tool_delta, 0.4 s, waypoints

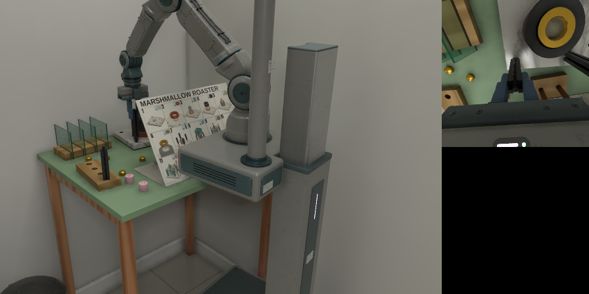R -337 479 1533, 0 100 0, 79 0 62, 22. Base. Camera 617, 1 37 93, 100 -2 0

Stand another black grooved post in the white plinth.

R499500506500500500478 B500500500
